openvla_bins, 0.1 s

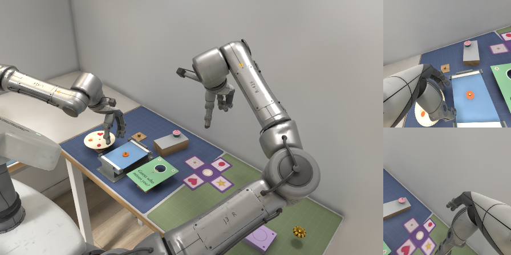R 73 -40 987, -7 82 57, 52 -45 72, 104, tips 9 -10 133, 26 112 135, 7 113 135, -11 44 71. L -280 37 1138, -1 95 31, -32 29 -90, 56, tips 13 -16 134, 25 -89 135, 7 -86 135, -11 -44 71. Base. Camera 1614, 7 -82 -57

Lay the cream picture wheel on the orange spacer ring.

128 128 128 128 128 128 255 128 128 128 128 128 128 128 128 128 128 128 128 123 126 131 121 120 122 95 128 126 128 128 131 128 128 131 128 128 128 128 128 128 128
